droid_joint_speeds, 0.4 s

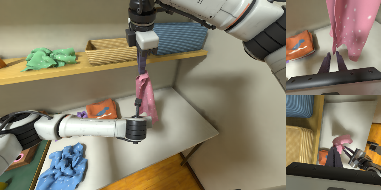R joints 114 22 -82 87 -88 102 146, 521 -89 1198, 34 -4 -94, -93 -15 -33, 2. L joints 76 8 -98 108 -148 90 97, 481 -48 921, 66 -7 -74, -11 -99 0, 24. Torso joints 398. Base. Head -12 40. Camera 153 -18 1376, 75 -16 -64, -21 -98 0

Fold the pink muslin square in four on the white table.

[0.00, 0.00, 0.00, 0.00, 0.00, 0.00, 0.00, 0.99, 0.00, 0.03, 0.00, 0.03, 0.00, 0.00, 0.00, 1.00, 0.000, 0.000, 0.000, 0.000, 0.00, 0.00]
